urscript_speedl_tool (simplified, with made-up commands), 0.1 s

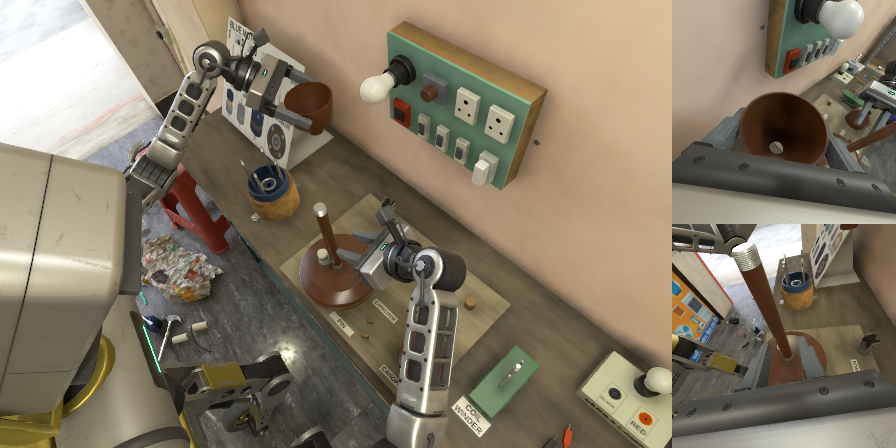R -67 657 374, -67 51 54, 63 1 77, 37. L -129 547 647, 85 50 -19, -21 0 -98, 96. Base. Camera 1624, -12 83 54, 99 14 0

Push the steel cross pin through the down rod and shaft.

right: speedl(in_tool([-0.088, 0.066, -0.050, -0.57, -0.13, 0.45]), a=5)
right: rq_move(170)
left: speedl(in_tool([0.000, 0.000, 0.000, 0.00, 0.00, 0.00]), a=5)
left: rq_move(40)
set_base([0.000, 0.000, 0.00])
